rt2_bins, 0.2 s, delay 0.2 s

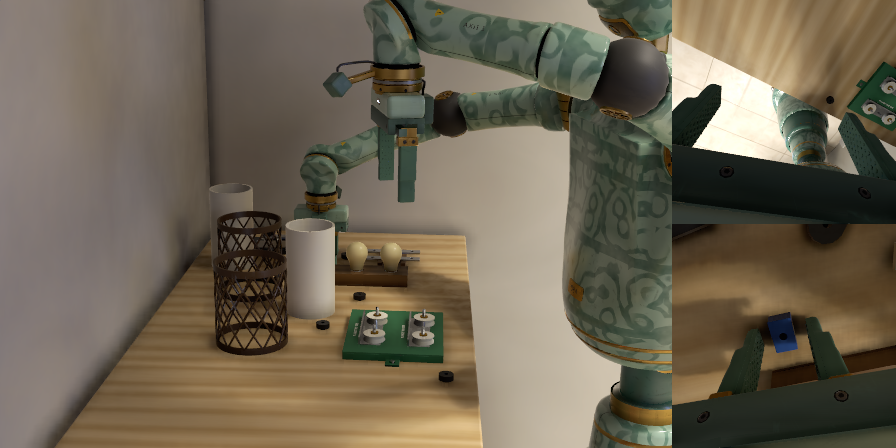R 501 -521 918, -1 -1 -100, -96 27 1, 40. L 517 253 1280, 0 0 -100, 0 -100 0, 110. Base. Camera 802 1509 1593, -15 -95 -28, -99 16 0

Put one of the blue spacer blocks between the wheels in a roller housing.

0 128 128 128 128 128 128 231 128 128 128 128 128 128 0 128 128 128
